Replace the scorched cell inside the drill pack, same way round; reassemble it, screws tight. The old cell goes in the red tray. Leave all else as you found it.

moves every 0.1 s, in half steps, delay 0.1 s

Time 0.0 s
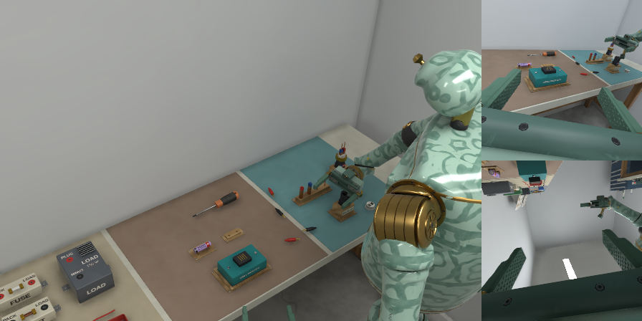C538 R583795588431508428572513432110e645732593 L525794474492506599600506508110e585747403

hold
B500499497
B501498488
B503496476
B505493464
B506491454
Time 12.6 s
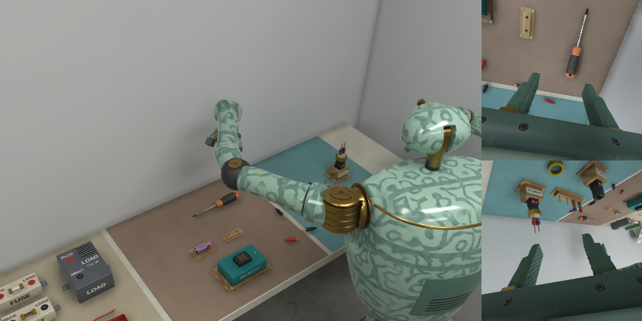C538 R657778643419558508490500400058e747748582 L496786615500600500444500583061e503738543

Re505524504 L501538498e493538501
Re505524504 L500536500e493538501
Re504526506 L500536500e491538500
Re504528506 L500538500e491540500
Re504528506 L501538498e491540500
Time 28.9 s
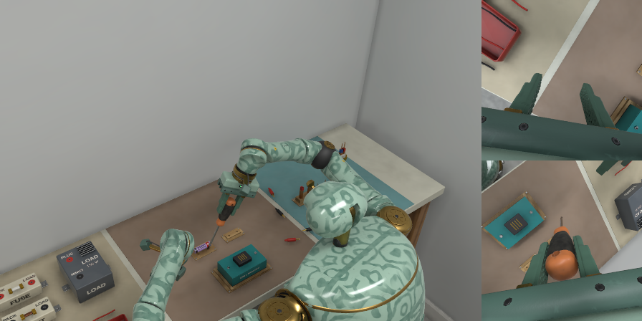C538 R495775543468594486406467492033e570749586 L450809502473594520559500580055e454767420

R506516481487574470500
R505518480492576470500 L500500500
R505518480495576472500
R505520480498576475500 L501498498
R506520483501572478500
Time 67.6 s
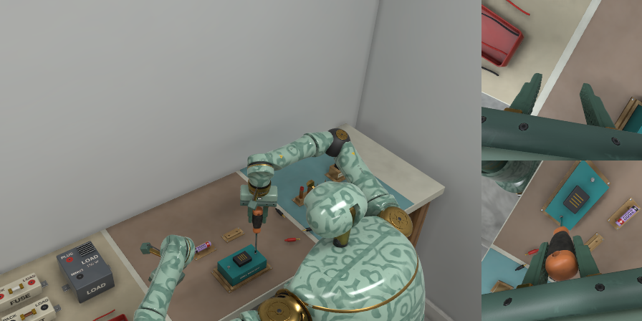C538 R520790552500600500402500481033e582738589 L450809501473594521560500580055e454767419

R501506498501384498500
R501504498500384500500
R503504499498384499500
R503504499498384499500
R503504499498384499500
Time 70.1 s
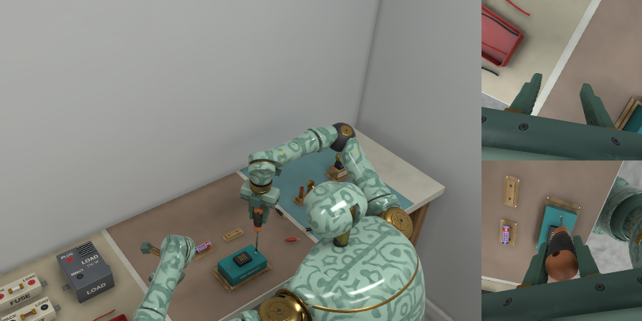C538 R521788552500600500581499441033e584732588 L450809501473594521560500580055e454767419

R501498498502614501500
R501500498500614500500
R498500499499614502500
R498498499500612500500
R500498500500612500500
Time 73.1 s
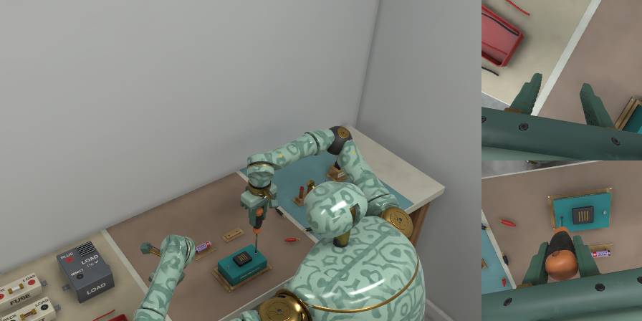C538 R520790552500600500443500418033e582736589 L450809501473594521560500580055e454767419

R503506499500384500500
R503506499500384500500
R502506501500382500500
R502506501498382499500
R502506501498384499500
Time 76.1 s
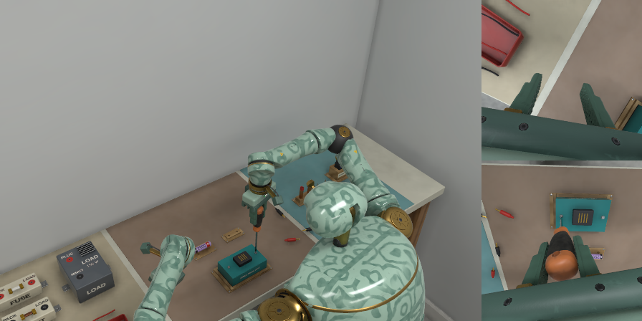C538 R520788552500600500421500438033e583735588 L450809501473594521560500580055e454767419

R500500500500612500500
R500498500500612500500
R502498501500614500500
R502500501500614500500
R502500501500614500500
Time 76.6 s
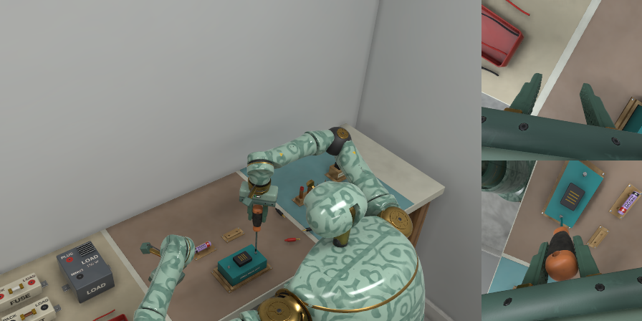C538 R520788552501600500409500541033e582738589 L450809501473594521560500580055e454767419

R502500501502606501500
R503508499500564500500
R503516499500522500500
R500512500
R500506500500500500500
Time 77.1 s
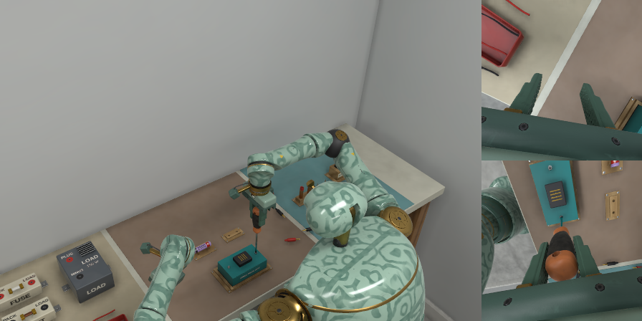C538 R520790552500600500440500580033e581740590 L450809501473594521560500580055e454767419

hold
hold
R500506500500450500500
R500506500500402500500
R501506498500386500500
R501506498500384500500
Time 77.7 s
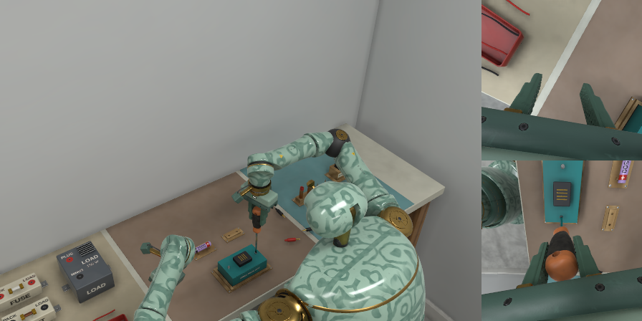C538 R520790552500600500411500545033e582739590 L450809501473594521560500580055e454767419

R501508498500382500500
R501508498500382500500
R501508498500382500500
R501508498500382500500
R501508498500384500500
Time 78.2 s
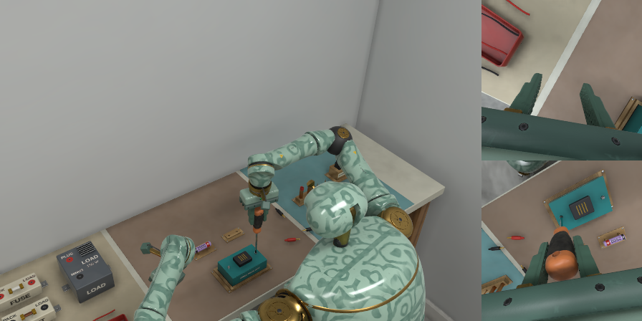C538 R520790552500600500419500441033e583736589 L450809501473594521560500580055e454767419

R503508499500384500500
R502508501498382499500
R502508501499382497500
R503508499501384498500
R503508499500384500500
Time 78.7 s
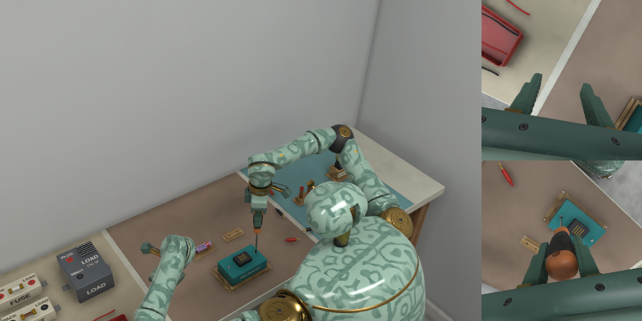C538 R521790552500600500515500401033e583733588 L450809501473594521560500580055e454767419

R502508501498382499500
R502508501499382497500
R502508501501384498500
R502508501501384498500
R503508503499382497500
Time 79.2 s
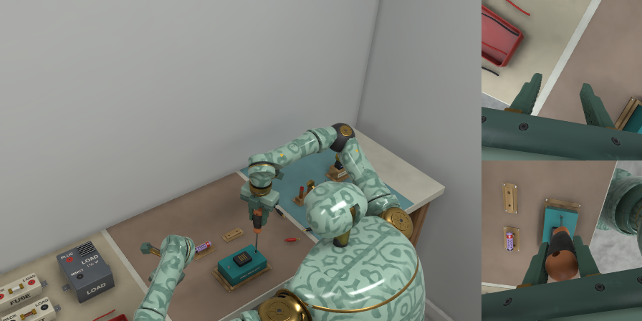C538 R521790552500600500595500468033e584732587 L450809501473594521560500580055e454767419

R501508503499382497500
R501508503501384498500
R502506501501392498500
R502498501501438498500
R502490501500492500500
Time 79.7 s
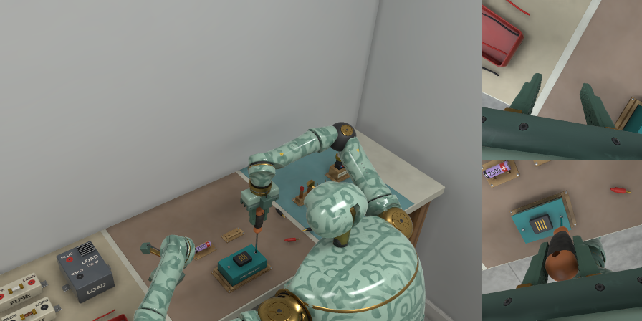C538 R521790552500600500577500563033e584731587 L450809501473594521560500580055e454767419

R502488501500550500500
R503492499500592500500
R502498496500610500500
R501500498500612500500
R501500498500612500500
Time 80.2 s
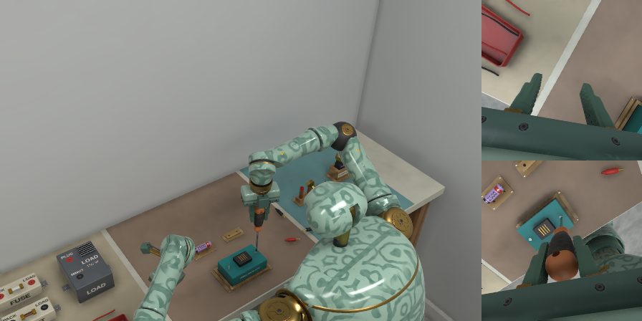C538 R521788552500600500600500501033e584731587 L450809501473594521560500580055e454767419

R499498497500614500500
R499498497502614501500
R499498497502614501500
R501498498499612502500
R500500500499612502500
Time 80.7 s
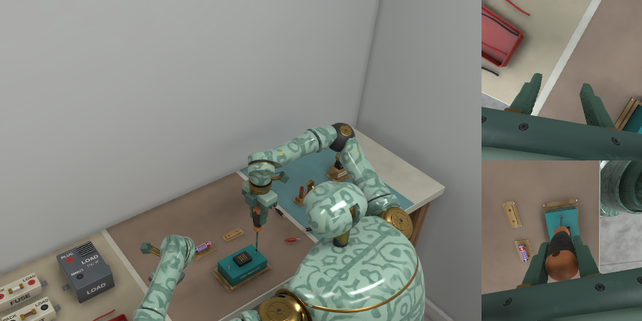C538 R521788552500600500548500412033e584732587 L450809501473594521560500580055e454767419

R500500500500614500500
R498498499500614500500e499496497
R499498497502614501500
R501498498502614501500
R502500501500612500500
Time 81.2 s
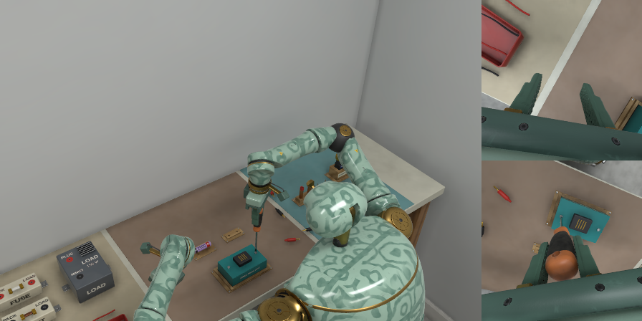C538 R520788552500600500445500417033e583733587 L450809501473594521560500580055e454767419

R501500503500612500500
R499498502500614500500
R500498500500614500500
R503500499500612500500
R502500501500612500500
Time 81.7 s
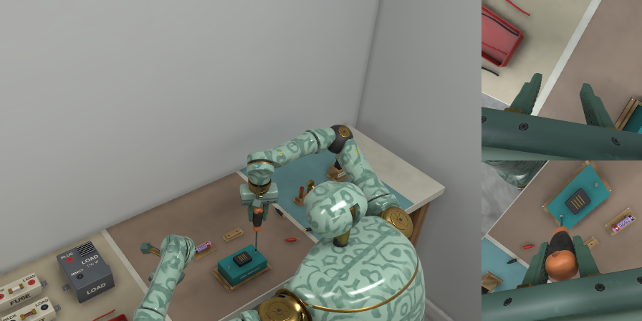C538 R520788552500600500400500510033e583735588 L450809501473594521560500580055e454767419

R502498501500614500500
R502500501500606500500
R502508501502564501500
R503516499500522500500
R501512498
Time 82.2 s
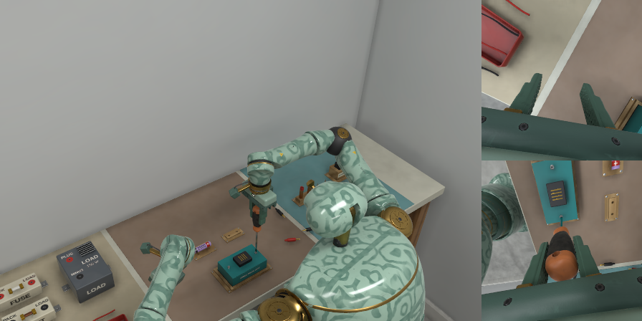C538 R521789552500600500440500580033e582738590 L450809501473594521560500580055e454767419

hold
hold
R500508500500450500500
R500508500500402500500
R500508500500386500500
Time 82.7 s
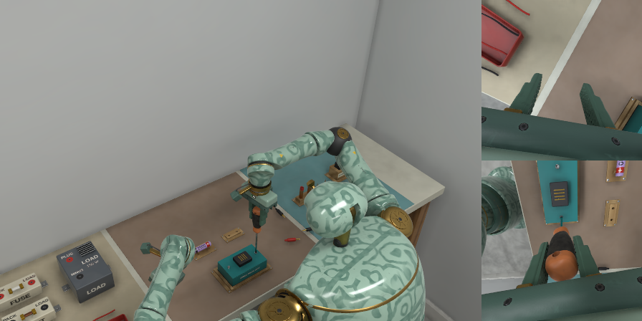C538 R520790552500600500416500554033e582737589 L450809501473594521560500580055e454767419

R501508498500384500500
R501508498500382500500
R501508498500382500500
R501508498501384498500
R501508498501384498500
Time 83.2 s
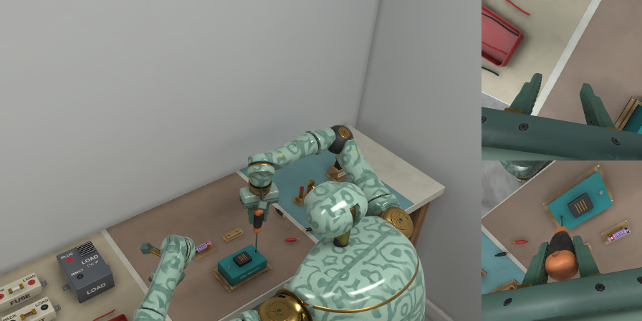C538 R520790552500600500413500451033e583734588 L450809501473594521560500580055e454767419

R501508498500382500500
R503508499498382499500
R502508501498382499500
R503508499498384499500
R503508499500384500500
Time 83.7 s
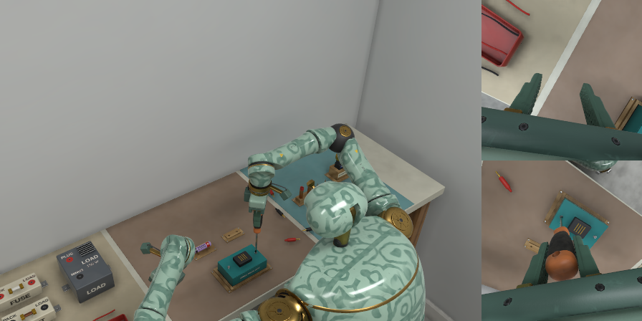C538 R521789552500600500504500400033e583733588 L450809501473594521560500580055e454767419

R503508499500382500500
R502508501499382497500
R502508501499382497500
R502508501499384497500
R504508502498384499500
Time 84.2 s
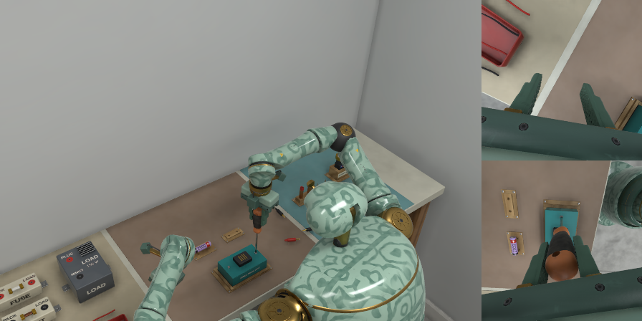C538 R521789552500600500591500458033e584731587 L450809501473594521560500580055e454767419

R504508502498382499500
R502508501501382498500
R502508501501384498500
R501506503501392498500
R501498503499436497500
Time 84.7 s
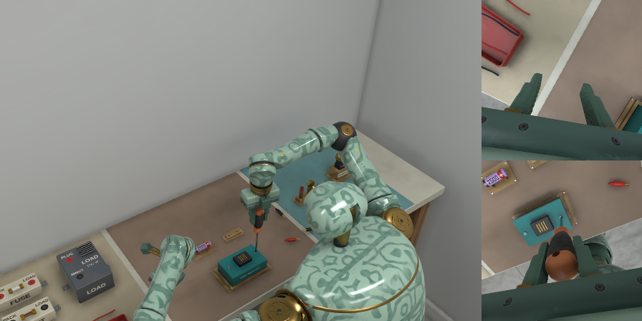C538 R521789552499600500581500559033e585731587 L450809501473594521560500580055e454767419

R502490501501492498500
R501488498501550498500
R502492496500592500500
R501498498500610500500
R501500498500614500500
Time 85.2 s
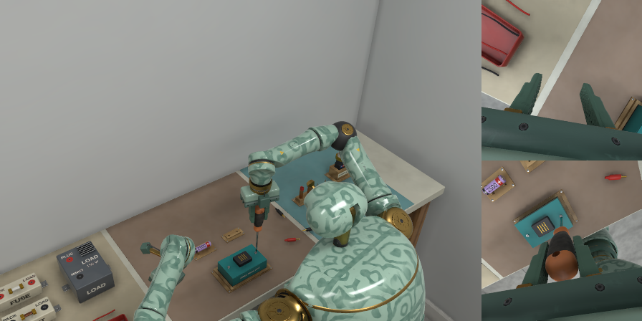C538 R521788552501600500599500512033e584730587 L450809501473594521560500580055e454767419

R501500498502614501500
R501498498502612501500
R501498498499612502500
R501500498499614502500
R499500497500614500500
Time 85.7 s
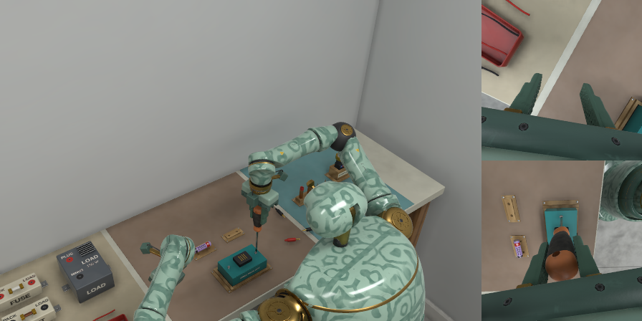C538 R521788552500600500557500418033e584732587 L450809501473594521560500580055e454767419

R498498499500614500500
R498498499502612501500e499496497
R500498500502612501500
R500498500500614500500
R500500500500614500500
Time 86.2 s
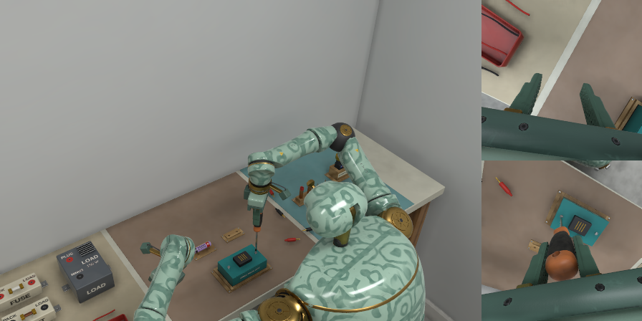C538 R520788552500600500454500411033e583732587 L450809501473594521560500580055e454767419

R500500500500614500500
R500498500500612500500
R502498501500612500500
R502498501502614501500
R502500501502614501500
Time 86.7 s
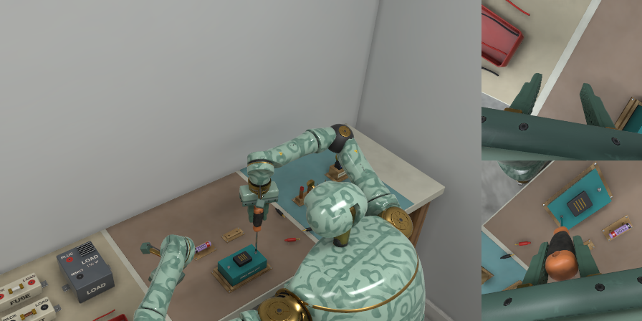C538 R520788552500600500400500499033e583734588 L450809501473594521560500580055e454767419

R502500501500614500500
R502498501499614502500
R502500501499604502500
R503510499500564500500
R501516498
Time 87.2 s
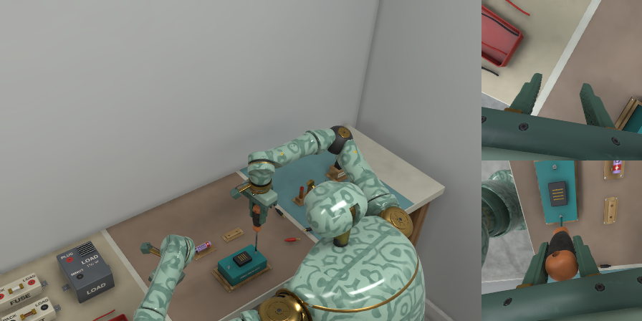C538 R521789552500600500439500579033e583737589 L450809501473594521560500580055e454767419

R500512500500504500500
hold
hold
R500508500500450500500
R500508500500402500500
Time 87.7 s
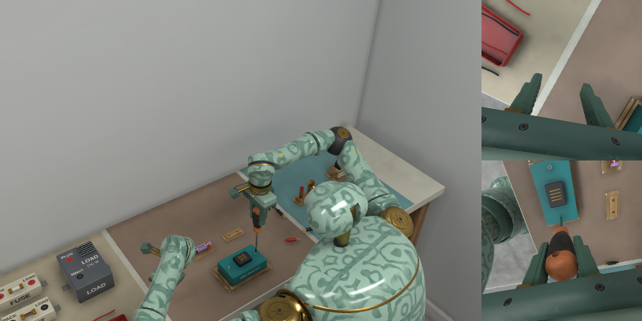C538 R521789552500600500429500571033e583737589 L450809501473594521560500580055e454767419

R500506500500386500500
R501506498501384498500
R499506497501382498500
R501506498501382498500
R503506499498382499500
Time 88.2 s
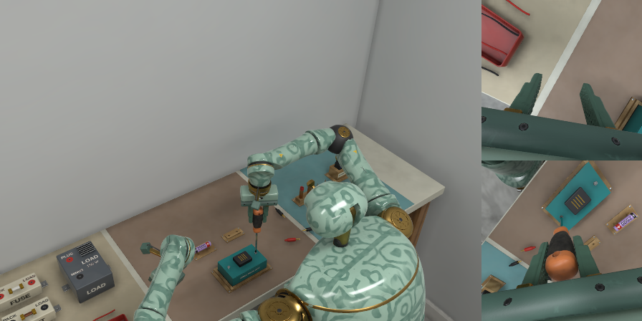C538 R520789552500600500404500471033e583734588 L450809501473594521560500580055e454767419

R503506499498382499500
R503506499500384500500
R503506499501384498500
R503506499501382498500
R503506499501382498500
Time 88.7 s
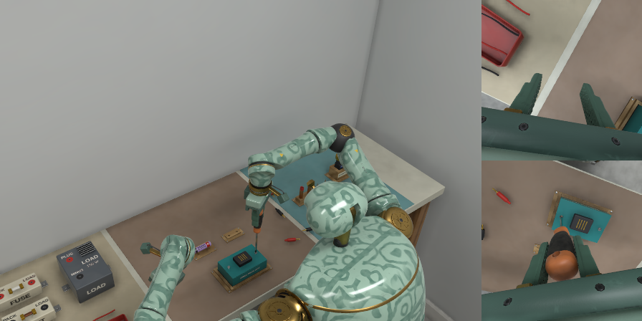C538 R521789552500600500482500402033e584732588 L450809501473594521560500580055e454767419

R503506499499384497500
R502506501499384497500
R504508502499382497500
R504508502501382498500
R504508502501384498500
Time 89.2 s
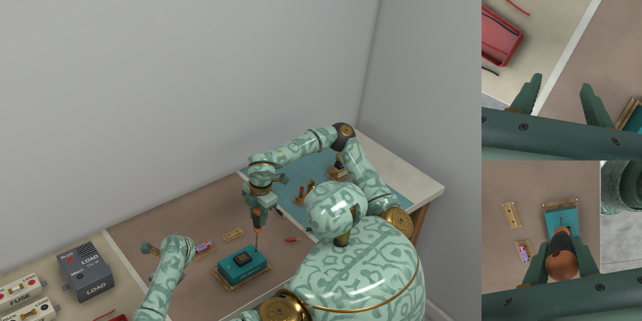C538 R521789552500600500579500439033e584731587 L450809501473594521560500580055e454767419

R504508502501384498500
R501508503501382498500
R501508503501382498500
R501508503501384498500
R501506503501392498500
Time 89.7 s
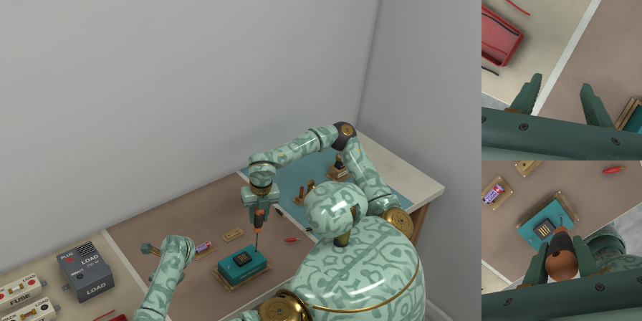C538 R521789552500600500591500542033e585730587 L450809501473594521560500580055e454767419

R501498503501436498500
R502488501501492498500
R503488499501550498500
R502492496502592501500
R501498498501610503500
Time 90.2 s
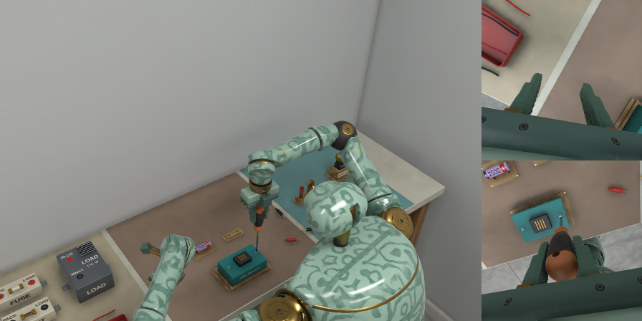C538 R521788552500600500594500533033e585730586 L450809501473594521560500580055e454767419

R501500498499612502500
R501498498500614500500
R501498498500614500500
R499500497500612500500e497498497
R499500497500612500500
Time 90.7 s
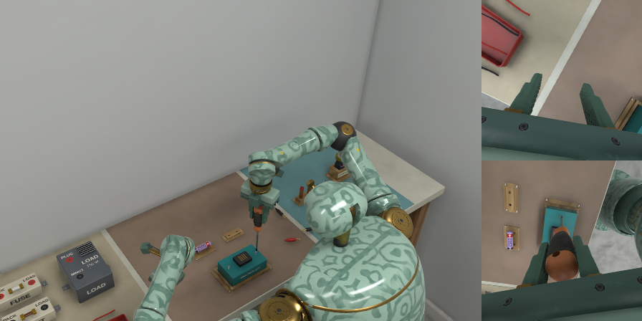C538 R521788552501600500574500432033e584730586 L450809501473594521560500580055e454767419

R500498500502614501500
R500498500501614503500
R501498498499614502500
R500498500500612500500
R498500499500612500500
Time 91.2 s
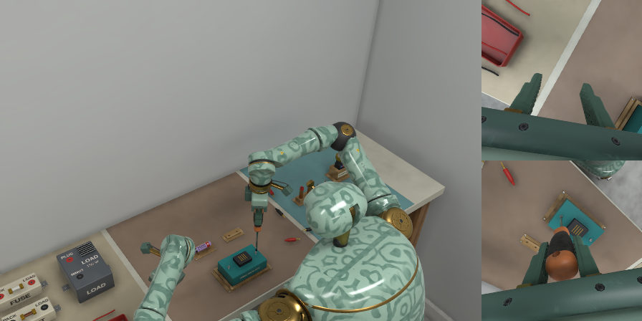C538 R521788552500600500475500403033e584731587 L450809501473594521560500580055e454767419

R498500499500614500500
R500498500500614500500
R502498501500614500500
R502500501502614501500
R502500501502612501500
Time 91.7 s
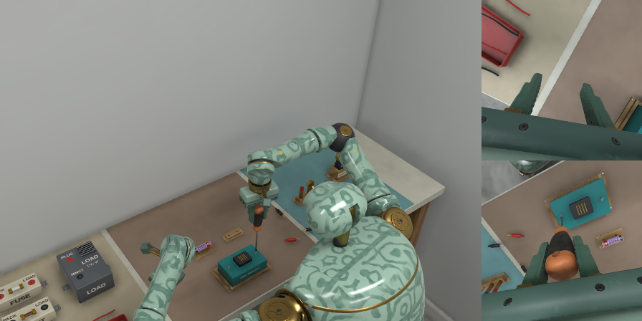C538 R520788552500600500403500478033e583732587 L450809501473594521560500580055e454767419

R500498500500612500500
R502498501500614500500
R502500501500614500500
R502500501500604500500
R503508499500564500500
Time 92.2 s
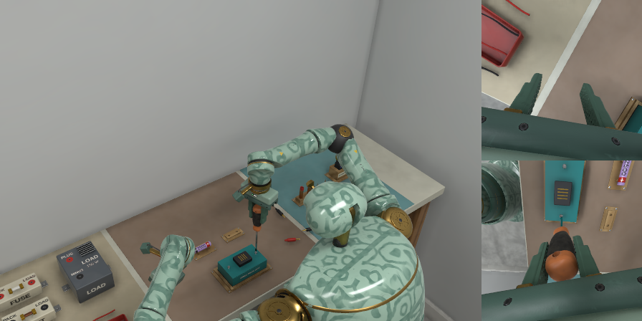C538 R521788552501600500432500574033e583734588 L450809501473594521560500580055e454767419

R501516498500522500500
R501512498500504500500
hold
hold
hold
R500508500500450500500
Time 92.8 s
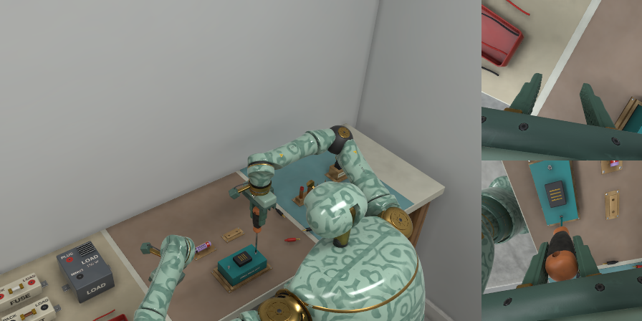C538 R521789552500600500441500580033e583735589 L450809501473594521560500580055e454767419

R500506500500402500500
R500506500498386499500
R500506500498384499500
R501506498500382500500
R502506496500382500500
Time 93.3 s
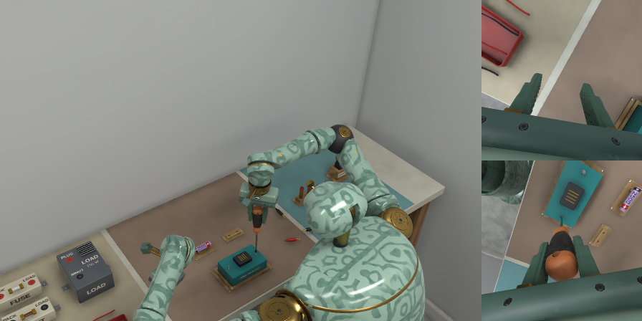C538 R520789552500600500400500503033e583734588 L450809501473594521560500580055e454767419

R501506498500384500500
R501506498499384497500
R501506498499382497500
R503506499500382500500
R504508500498382499500
